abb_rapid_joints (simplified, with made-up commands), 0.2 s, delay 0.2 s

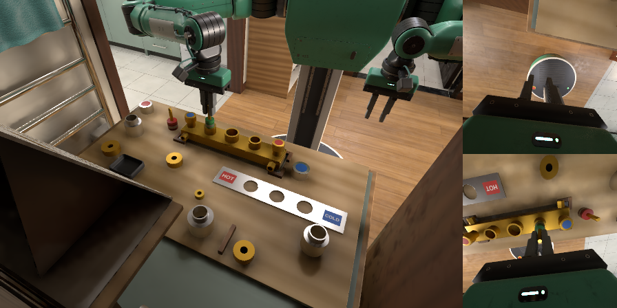R joints 78 62 -71 119 88 -100 66, 497 -301 125, 1 0 -100, -17 -99 0, 9. L joints 99 43 -96 136 -85 86 -97, 380 140 118, 0 0 -100, -16 -99 0, 26. Torso joints 548. Camera 1076 -76 560, -69 -19 -70, -27 96 1
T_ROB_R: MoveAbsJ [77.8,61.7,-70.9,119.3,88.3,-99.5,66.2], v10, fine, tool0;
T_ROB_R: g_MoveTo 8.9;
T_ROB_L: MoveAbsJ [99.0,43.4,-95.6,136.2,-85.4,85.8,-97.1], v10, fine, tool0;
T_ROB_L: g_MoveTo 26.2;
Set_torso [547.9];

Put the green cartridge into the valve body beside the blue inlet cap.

T_ROB_R: MoveAbsJ [76.2,61.8,-71.6,119.4,86.7,-98.1,66.0], v40, fine, tool0;
T_ROB_R: g_MoveTo 22.9;
